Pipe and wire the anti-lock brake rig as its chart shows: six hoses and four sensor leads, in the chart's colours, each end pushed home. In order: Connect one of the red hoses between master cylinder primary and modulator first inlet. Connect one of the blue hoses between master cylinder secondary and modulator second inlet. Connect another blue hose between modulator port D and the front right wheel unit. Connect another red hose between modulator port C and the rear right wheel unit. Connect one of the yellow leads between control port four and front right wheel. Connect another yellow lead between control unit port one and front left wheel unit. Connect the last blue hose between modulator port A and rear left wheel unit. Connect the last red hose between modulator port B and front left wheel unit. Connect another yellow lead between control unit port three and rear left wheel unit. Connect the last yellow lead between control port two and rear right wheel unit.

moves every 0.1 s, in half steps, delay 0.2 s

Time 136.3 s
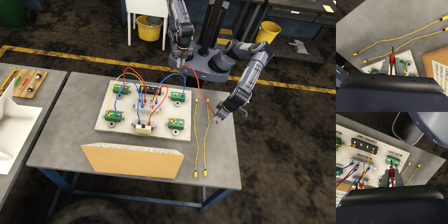C556 R540719482504600491593500537014e519636558 L592738406480597513445500417014e642667466

R422516469470496488500 L449504517510472521500
R423520468470496488500 L448508514509472523500
R432522469471496489500 L449510513508474521500
R440524471473498490500 L450510511504476519500
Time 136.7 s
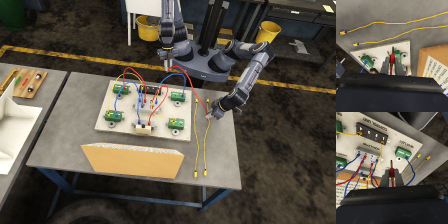C556 R521723474515593467591499541014e514637565 L579740410460590514466500406014e644668466

R445526472476498489500 L453512510503478518500
R449528472478498490500 L455514507503478518500e510510495
R454532471479498492500 L454516506503478518500e510512492
R461538468481498493500 L454518506503478518500
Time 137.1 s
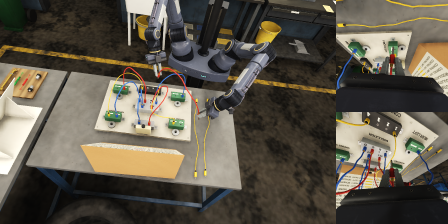C556 R508729467523584451591499542014e512639560 L568743412446583509484499401014e646668466

R465550461481498493500 L449522505501476517500
R470560457481498493500 L447530504501476517500
R482566458484498495500 L448532503499478516500
R495566459489500495500 L461532501499484513500
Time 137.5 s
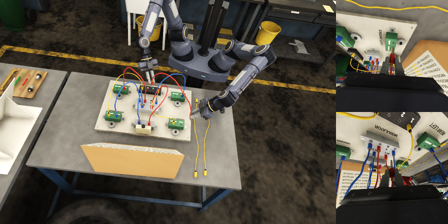C556 R501739460528576442590499543014e507642552 L559747413436577500499500400014e647670465

R507556467e467538451 L475526503499490509500
R513544475497500501500e479532458 L485520502500494504500
R515530481 L492512502
R510520488 L497508501
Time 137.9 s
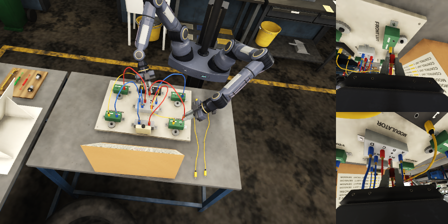C556 R500752451531571437590499543014e496651540 L551754413430571493510500400014e645675462

R505510496 L500504500
hold
R503498502
hold
